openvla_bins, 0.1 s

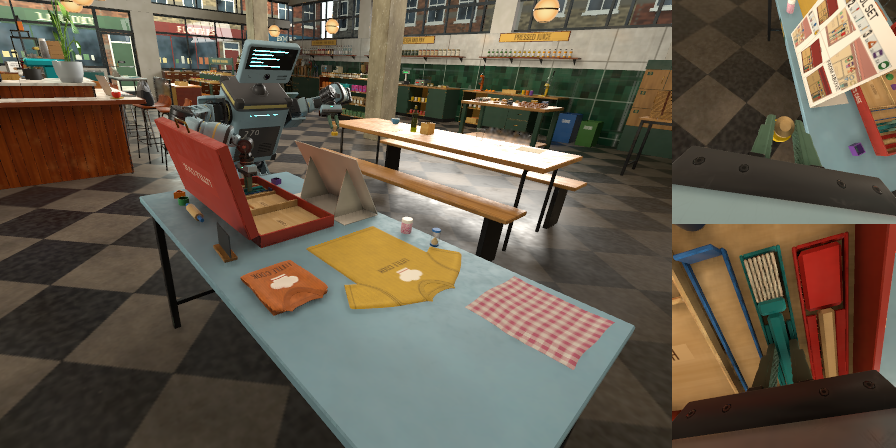R -425 -174 1703, -3 91 40, -64 -33 69, 17. L -7 -525 1882, 20 94 -27, -94 11 -32, 25. Base. Camera 588, 4 -91 -41

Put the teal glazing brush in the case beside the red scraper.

128 128 128 128 128 128 63 128 128 128 128 128 128 25 128 128 128
